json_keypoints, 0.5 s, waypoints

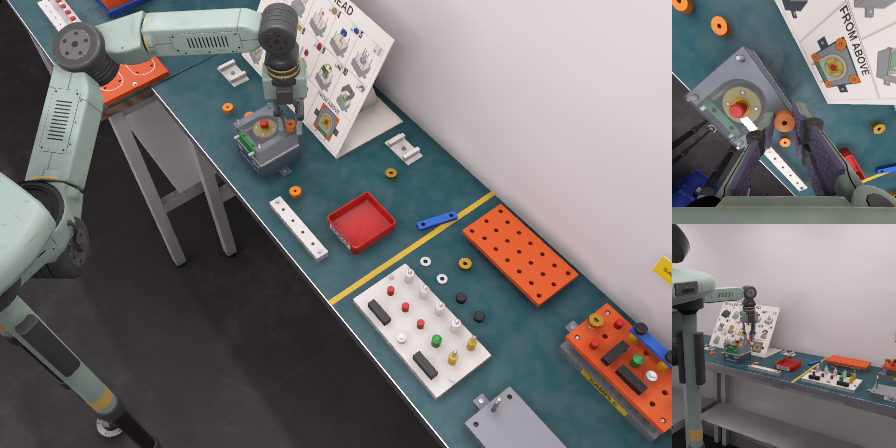R 743 -128 118, 0 0 -100, 61 -79 0, 23. Base. Camera 44 -779 1144, 44 34 -83, 58 -81 -3
{"arm": {"points": [743.5, -128.2, 238.3, 730.3, -111.1, 118.3, 756.3, -145.1, 118.3]}, "base": [0.0, 0.0, 0.000]}

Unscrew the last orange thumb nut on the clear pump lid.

{"arm": {"points": [744.7, -128.5, 239.4, 727.5, -129.5, 119.4, 761.5, -127.9, 119.3]}}
